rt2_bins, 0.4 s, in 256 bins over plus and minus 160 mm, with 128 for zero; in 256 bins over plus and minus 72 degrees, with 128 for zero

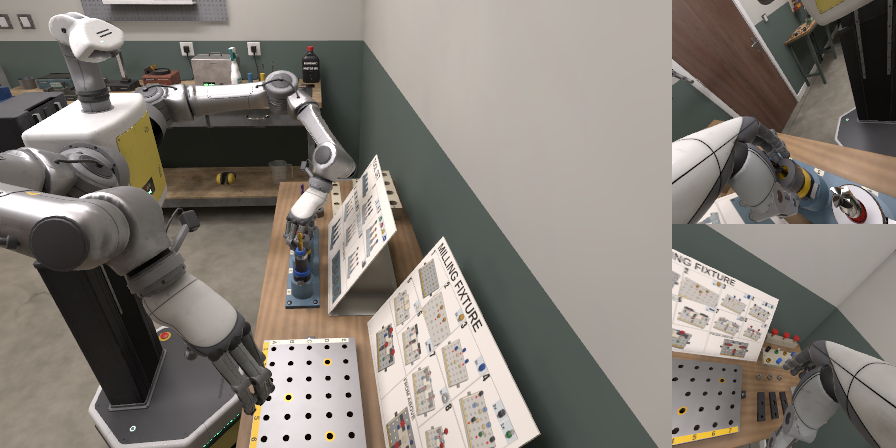R 413 -617 294, 0 0 -100, 81 -59 0, 104, tips 9 -10 133, 25 112 135, 7 113 135, -11 113 131. L 517 -91 122, 0 2 -100, 66 75 2, 48, tips 13 -18 134, 25 -83 135, 6 -83 136, -11 -83 132. Base. Camera 524 -952 735, 8 83 -55, 100 -10 0

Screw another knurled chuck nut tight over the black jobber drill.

0 128 128 128 128 128 128 0 128 128 128 128 128 128 128 128 128 128 128 128 128 127 128 128 128 207 135 128 128 128 128 128 128 128 128 128 128 128 128 128 128 128
